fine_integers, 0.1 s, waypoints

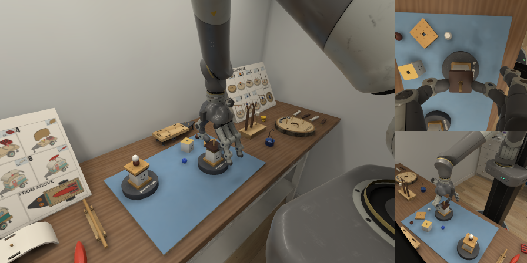R 557 -1 902, 0 0 -100, -96 -29 1, 43, tips 0 -35 158, 30 94 176, 0 31 160, -30 95 176. Base. Camera 48 324 1297, 78 -39 -49, -45 -89 0
55710,-84,90192,25149,-18727,-22,4312,0,-3546,15782,3034,9435,17588,0,3096,16006,-3034,9545,17591,0,0,0

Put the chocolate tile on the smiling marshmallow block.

55720,-75,89581,25156,-18741,4,2867,0,-3249,15646,3034,9444,17580,0,2568,15843,-3034,9554,17584,25,0,-3
